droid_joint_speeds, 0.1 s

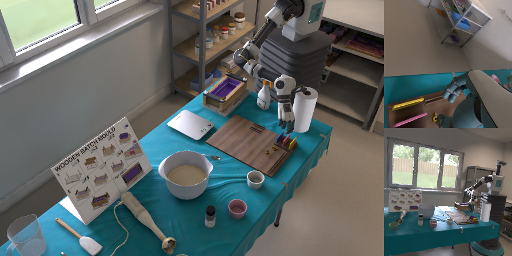R joints -7 49 107 24 -65 43, 425 -476 148, 0 0 -100, 90 -43 0, 29, tips 15 25 124, 23 69 125, 6 69 125, -10 40 66, -22 39 60. Torso joints 407. Base. Camera 1359 -1649 1434, -62 41 -67, 55 84 0

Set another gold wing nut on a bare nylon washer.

[-0.15, 0.24, -0.42, 0.62, 0.76, -0.79, 0.70, 0.000, 0.000, 0.000, 0.000, 0.000, 0.000, 0.000, 0.000, 0.000, 0.000, 0.000, 0.000, 0.000, 0.000, 0.000, 0.000, 0.000, 0.000, 0.00]
